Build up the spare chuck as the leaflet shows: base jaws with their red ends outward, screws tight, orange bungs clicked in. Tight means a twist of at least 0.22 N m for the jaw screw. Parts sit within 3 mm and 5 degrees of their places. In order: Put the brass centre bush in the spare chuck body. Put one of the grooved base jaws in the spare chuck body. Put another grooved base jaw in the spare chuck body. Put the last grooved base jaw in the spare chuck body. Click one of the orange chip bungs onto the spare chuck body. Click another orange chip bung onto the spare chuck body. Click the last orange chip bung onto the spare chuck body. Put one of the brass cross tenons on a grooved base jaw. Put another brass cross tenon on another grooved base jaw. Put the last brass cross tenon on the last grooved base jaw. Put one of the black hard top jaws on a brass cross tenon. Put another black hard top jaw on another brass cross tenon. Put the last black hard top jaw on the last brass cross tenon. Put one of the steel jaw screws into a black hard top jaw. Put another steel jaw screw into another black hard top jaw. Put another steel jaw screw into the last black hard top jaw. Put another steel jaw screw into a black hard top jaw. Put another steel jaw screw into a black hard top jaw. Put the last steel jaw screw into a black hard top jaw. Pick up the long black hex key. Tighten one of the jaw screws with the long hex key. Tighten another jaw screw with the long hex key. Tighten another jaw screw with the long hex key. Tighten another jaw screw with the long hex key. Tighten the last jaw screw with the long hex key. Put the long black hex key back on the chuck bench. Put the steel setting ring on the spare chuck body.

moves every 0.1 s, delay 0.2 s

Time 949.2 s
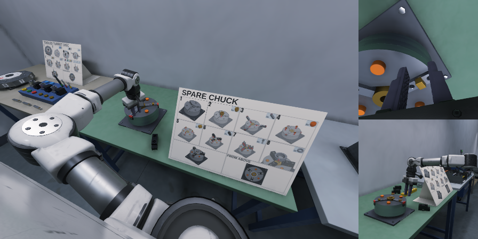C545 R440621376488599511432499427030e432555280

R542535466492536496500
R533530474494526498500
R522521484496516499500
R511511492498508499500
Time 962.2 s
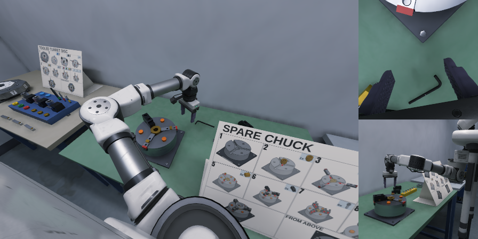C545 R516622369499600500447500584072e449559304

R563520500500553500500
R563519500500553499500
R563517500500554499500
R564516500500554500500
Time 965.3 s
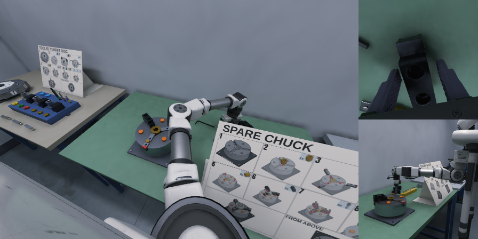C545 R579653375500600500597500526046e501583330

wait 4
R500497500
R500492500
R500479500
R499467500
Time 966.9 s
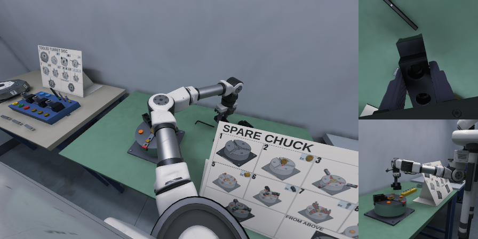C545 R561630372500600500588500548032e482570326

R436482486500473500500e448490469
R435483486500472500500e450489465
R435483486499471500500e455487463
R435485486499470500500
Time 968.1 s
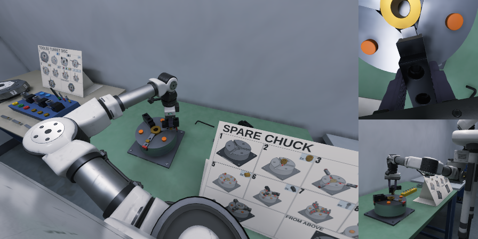C545 R489619355500600500486500599032e432560284

R500498500500500500500
R500498500
hold
hold
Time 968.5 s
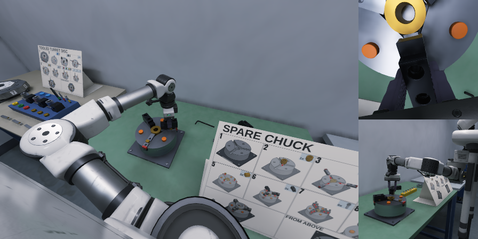C545 R488620355500600500482500598032e432561283

R500499500
R500501500
R500503499
R500504499500500501500
R499504499
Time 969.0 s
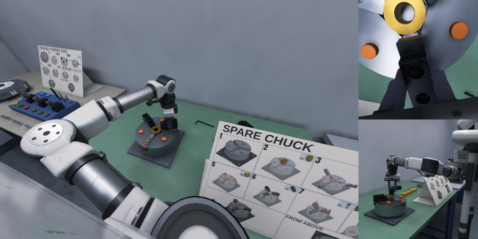C545 R488621355500600500483500598032e432561283

R500502500
hold
hold
hold
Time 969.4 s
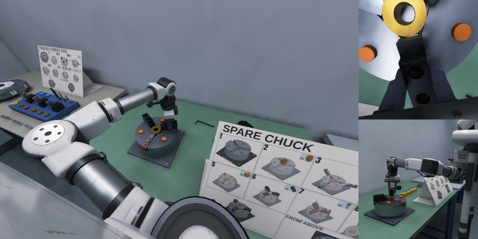C545 R488623355499600500483500598032e432562283

R500500500
R500503500
R500505499
R500504499
R500502500
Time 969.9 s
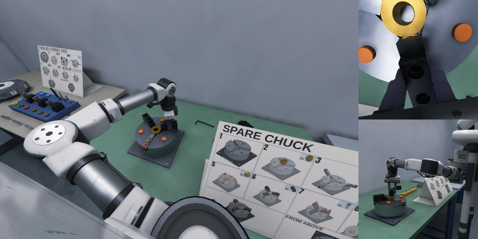C545 R488624355499600500483500598032e432562284

hold
hold
R500499500500500500500
R500498500
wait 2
R500500500500500500515
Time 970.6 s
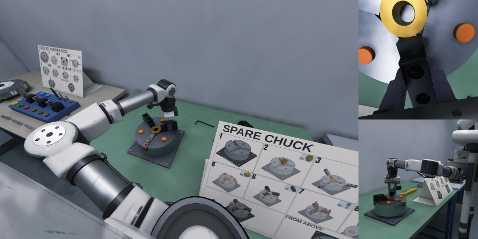C545 R488625355500600500483500598032e431563284

hold
hold
hold
hold
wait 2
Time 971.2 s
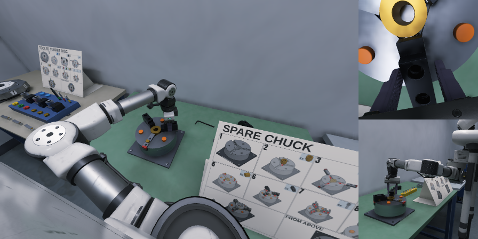C545 R488625355500600500483500598047e431563284

hold
R500495500
R500489500
R500479500
R500472500500500500525
R500472500
R500479500
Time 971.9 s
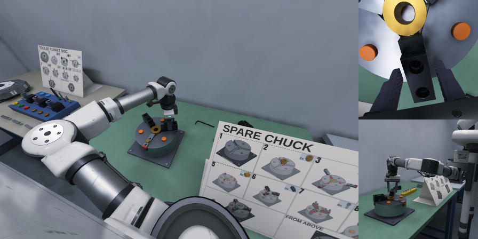C545 R488621355500600500483500598047e432561283

R500489500
R500496500
hold
hold
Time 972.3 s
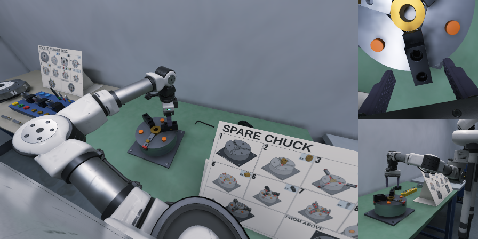C545 R488612355500600500483500598072e433557283

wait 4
B506505500
B517513499
B530523499
B540531499
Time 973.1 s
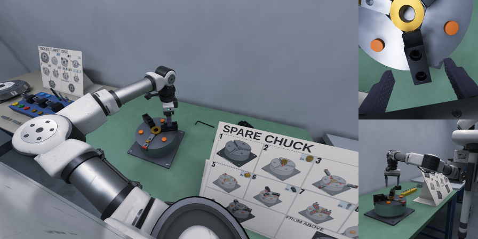C545 R488611355500600500483500598072e433557283

B546536499
B548537499
B545534499
B538529499
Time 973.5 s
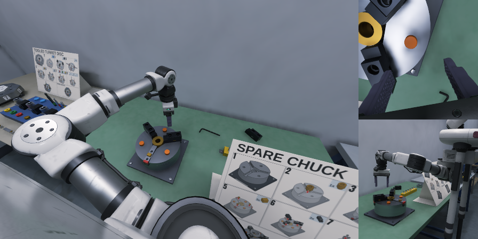C545 R488612355500600500483500598072e434557280

B528522499
B515512499
hold
hold
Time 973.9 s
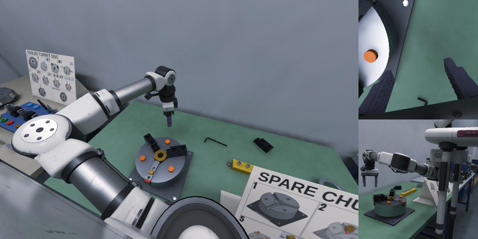C545 R488612355500600499483500598072e433557281

hold
hold
hold
hold
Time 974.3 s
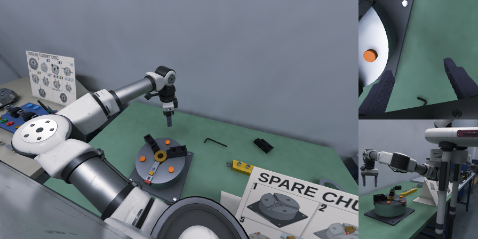C545 R488612355500600500483500598072e433557283

hold
R511502498500503500500
R526505497500507500500
R545508495500513500500
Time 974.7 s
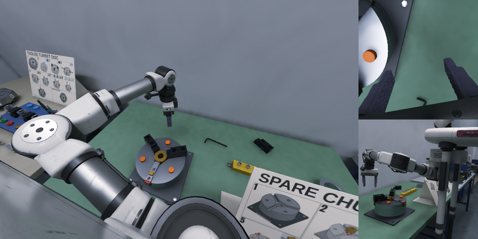C545 R488612355500600500483500599072e433557283

R559510493500517500500
R567511492500519500500
R569511492500520500500
R570512491500520500500
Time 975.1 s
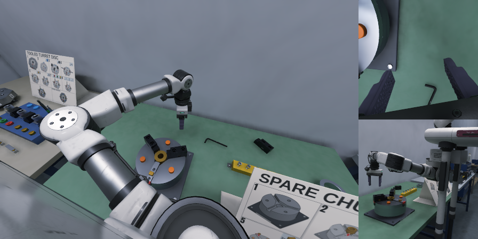C545 R508615353499600500502500600072e438557291

R570512492500519499500
R570512493500519499500
R569512493500519499500
R569513492500518500500
